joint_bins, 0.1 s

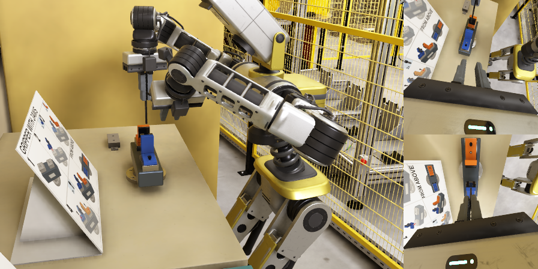R joints 121 14 -89 84 -60 100 -26, 395 -6 259, 0 0 -100, -98 -18 0, 4. L joints 115 71 -87 104 -40 84 -47, 377 209 273, 0 -70 -71, -100 0 0, 22. Torso joints 360. Base. Camera 607 1196 611, -28 -89 -36, -96 29 3

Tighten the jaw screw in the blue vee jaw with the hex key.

123 124 134 125 123 130 91 0 128 128 128 128 128 128 128 50 128 128 128 128
